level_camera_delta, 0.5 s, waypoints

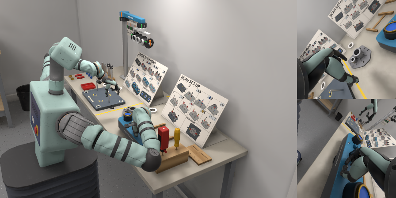R -61 861 1260, 0 100 0, -25 0 97, 0, tips 15 30 90, 16 46 91, 6 37 58. L -214 776 1579, -1 100 0, -91 0 -42, 40, tips 13 -3 105, 13 -75 105, 6 -37 62. Base. Camera 1746, 1 46 89, 100 -1 0

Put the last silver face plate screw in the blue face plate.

R502501501500500500501t500501500i500499500m500500503 L500500500500500500499t500499500i500500500m500500500 B500500500
